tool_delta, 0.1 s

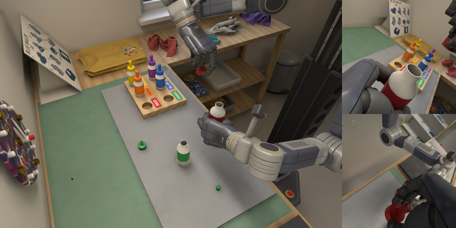R 89 414 606, 0 100 -1, 71 0 -70, 24, tips 16 28 124, 24 67 125, 5 66 125, -10 43 56, -22 42 50. L 131 520 493, 19 46 87, 98 0 -22, 18, tips 15 -28 123, 24 -58 124, 6 -64 124, -11 -44 56, -22 -42 51. Base. Camera 731, -1 71 70, 100 1 0

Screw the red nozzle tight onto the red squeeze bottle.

R513469510500502478485t501530488i498484495m500484493r500500500l500500500 L513477539496501502485t499487496i498505498m500505497r500500500l500500500 B500500500
